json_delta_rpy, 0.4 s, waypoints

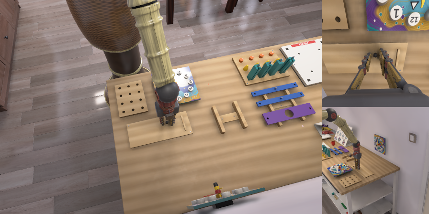R 501 -470 21, 0 0 -100, 82 57 0, 26. Base. Camera 617 -806 884, -18 41 -89, 94 34 -3

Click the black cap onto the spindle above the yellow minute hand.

{"arm": {"position": {"x": -0.9, "y": 0.6, "z": 0.1}, "grip": 0.00}, "base": {"forward": -0.1, "left": -0.1, "turn_left": 0.0}}
